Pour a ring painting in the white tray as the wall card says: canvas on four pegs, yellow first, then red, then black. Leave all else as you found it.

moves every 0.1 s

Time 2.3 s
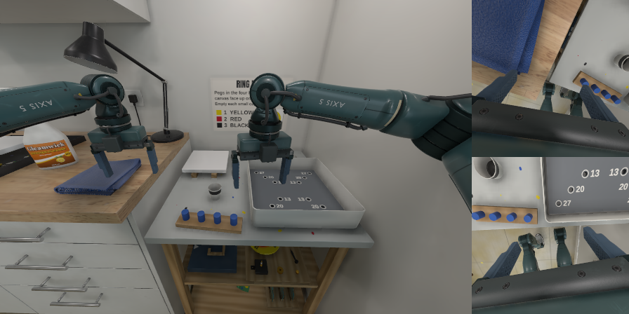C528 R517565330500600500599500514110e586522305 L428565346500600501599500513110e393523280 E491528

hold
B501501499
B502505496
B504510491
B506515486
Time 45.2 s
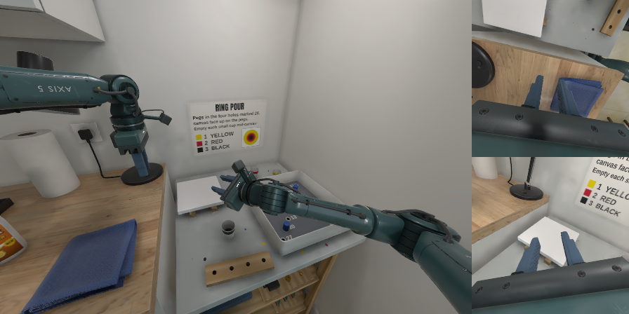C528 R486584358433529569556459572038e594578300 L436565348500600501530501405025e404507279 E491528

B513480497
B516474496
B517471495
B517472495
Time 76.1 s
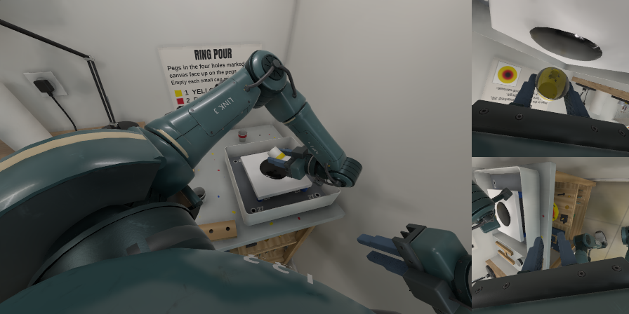C542 R564589275484580558546558433026e596597194 L535596354441537572426512433045e513529333 E547542

hold
hold
hold
hold
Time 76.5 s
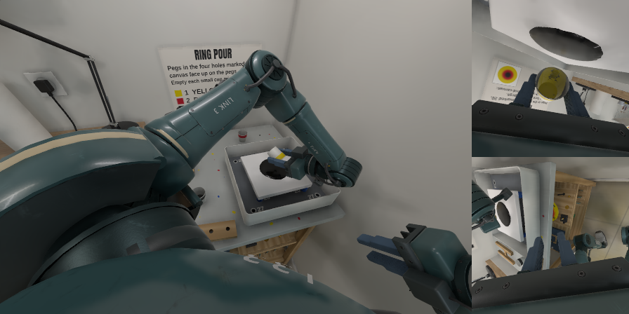C542 R564589275484580558546558433026e596597194 L535596354441537572426512433045e513529333 E547542

hold
hold
hold
hold
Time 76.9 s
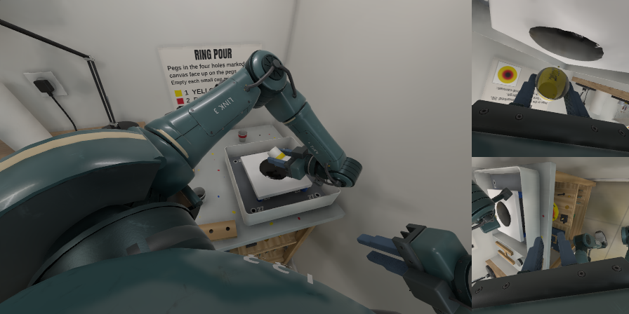C542 R564589275484580558546558433026e596597194 L535596354441537572426512433045e513529333 E547542

hold
hold
hold
hold
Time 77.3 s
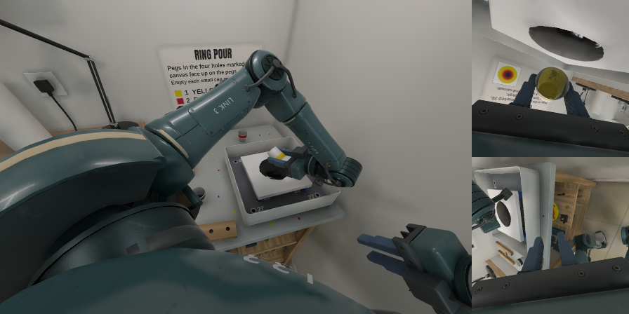C542 R564589275484580558546558433026e596597194 L535596354441537572426512433045e513529333 E547542

hold
hold
hold
hold
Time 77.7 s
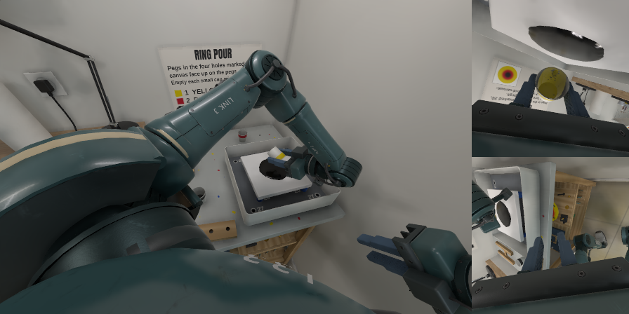C542 R564589275484580558546558433026e596597194 L535596354441537572426512433045e513529333 E547542

hold
hold
hold
hold
